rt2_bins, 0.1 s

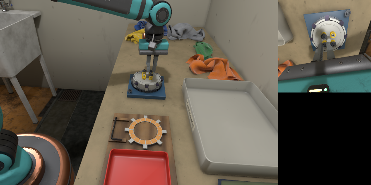R 719 7 94, 0 0 -100, -96 28 0, 14. Camera 421 -573 460, 31 73 -61, 93 -37 4

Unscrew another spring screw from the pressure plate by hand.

0 128 128 129 128 128 87 224
